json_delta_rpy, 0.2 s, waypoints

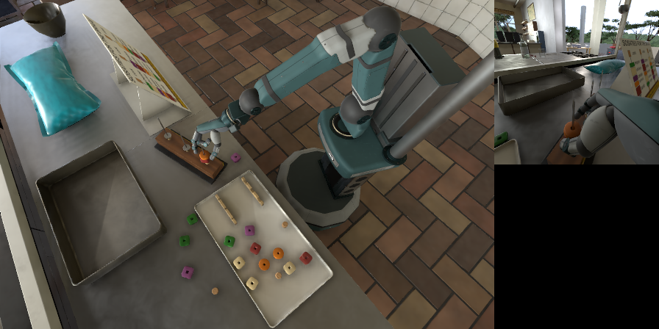R 639 64 108, 37 49 -79, 80 -59 0, 28, tips 15 17 124, 15 76 126, 6 43 73. Camera 583 477 810, -9 -43 -90, -97 23 -1

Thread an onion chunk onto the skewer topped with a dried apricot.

{"arm": {"position": {"x": -0.9, "y": -0.9, "z": 2.9}, "grip": 0.28, "thumb": {"thumb_x": 0.2, "thumb_y": 0.1, "thumb_z": 0.0}, "index": {"index_x": 0.0, "index_y": -1.1, "index_z": 0.0}, "middle": {"middle_x": -0.1, "middle_y": 0.0, "middle_z": 1.5}}}
